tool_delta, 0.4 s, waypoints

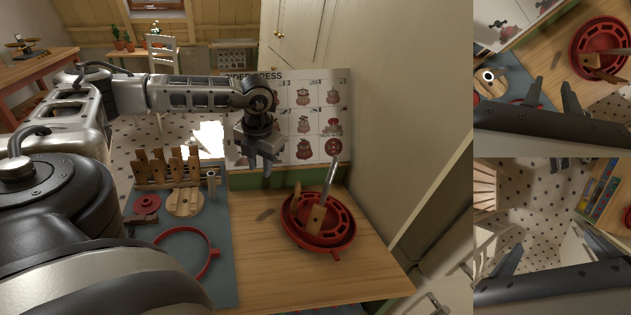R 433 110 -105, 0 100 0, -62 0 78, 110. L 60 368 448, 11 99 13, 76 0 -65, 34. Base. Head 52 37. Camera 568, 0 60 80, 100 0 0

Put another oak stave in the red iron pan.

R500500500 L487438497505480437500 B500500500
